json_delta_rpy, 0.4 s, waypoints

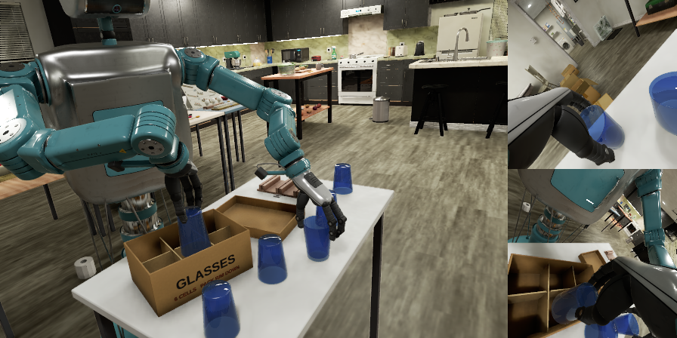R 495 -28 183, 5 3 -100, -70 71 -1, 45, tips 16 16 125, 21 77 126, 4 76 125. L 614 238 77, -1 0 -100, -98 -18 1, 77, tips 15 -1 125, 21 -92 126, 4 -94 125. Base. Camera 1121 -295 498, -77 55 -33, 60 79 -8

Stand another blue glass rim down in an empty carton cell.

{"right": {"position": {"x": 0.8, "y": 0.2, "z": -15.4}, "rotation": {"roll": -0.1, "pitch": 0.0, "yaw": 0.0}, "grip": 0.31, "thumb": {"thumb_x": 1.4, "thumb_y": 19.6, "thumb_z": -3.9}, "index": {"index_x": -0.7, "index_y": -12.5, "index_z": -2.1}, "middle": {"middle_x": -0.1, "middle_y": -6.6, "middle_z": -1.1}}, "left": {"position": {"x": -0.7, "y": -0.2, "z": -13.1}, "rotation": {"roll": 0.0, "pitch": -0.1, "yaw": 0.0}, "grip": 0.70, "thumb": {"thumb_x": 0.0, "thumb_y": -3.5, "thumb_z": -0.4}, "index": {"index_x": 0.0, "index_y": 3.2, "index_z": 0.0}, "middle": {"middle_x": 0.0, "middle_y": 2.7, "middle_z": 0.2}}, "base": {"forward": 0.0, "left": 0.2, "turn_left": 0.0}}
